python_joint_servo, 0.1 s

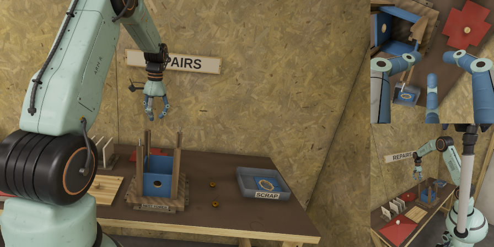R joints 11 23 89 1 60 -1, 507 -97 295, -1 0 -100, 98 -18 -1, 38, tips 0 -27 146, 23 14 146, -23 14 147. Torso joints 280. Base. Camera -339 -224 610, 93 -1 -37, 3 -100 9
arm.servo_j([0.187, 0.408, 1.560, 0.022, 1.050, -0.015])
arm.gripper.move(0.038)
arm.move_thumb(0.000, -0.027, 0.146)
arm.move_index(0.023, 0.014, 0.146)
arm.move_middle(-0.023, 0.014, 0.147)
torso.move(0.280)
base.move(0.000, 0.000, 0.000)

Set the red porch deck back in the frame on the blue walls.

arm.servo_j([0.141, 0.561, 1.354, 0.017, 1.094, 0.111])
arm.move_thumb(0.000, -0.028, 0.146)
arm.move_index(0.024, 0.014, 0.146)
arm.move_middle(-0.023, 0.013, 0.146)
